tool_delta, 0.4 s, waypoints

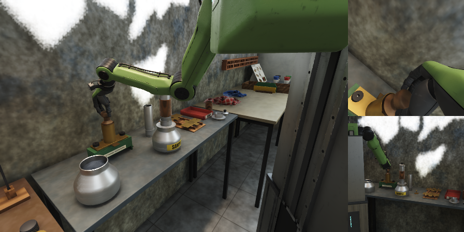R -312 256 763, 12 98 14, -78 0 62, 36, tips 16 20 124, 24 71 125, 6 71 125, -10 41 58. Base. Camera 480, -1 34 94, 100 2 0

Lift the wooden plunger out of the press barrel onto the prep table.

R497500478500500503485t502530491i498486497m499485495r500501498 B500500500
